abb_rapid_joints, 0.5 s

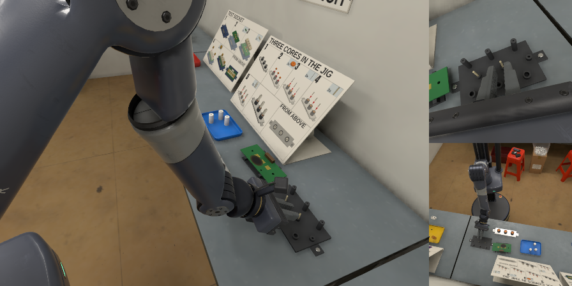R joints -2 59 100 -148 37 -13, 623 -52 52, 78 -29 -56, -35 -94 0, 14. Torso joints 530. Base. Camera 288 -196 516, 46 62 -64, 82 -57 3
MoveAbsJ [-2.0,58.7,100.0,-147.9,37.1,-13.4], vmax, fine, tool0;
g_MoveTo 14.5;
Set_torso [530.0];
Set_base [0.0,0.0,0.0];

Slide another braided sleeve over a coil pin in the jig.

MoveAbsJ [-0.7,63.0,95.0,-149.2,36.2,-13.4], vmax, fine, tool0;
g_MoveTo 9.4;
Set_base [0.0,0.1,0.0];
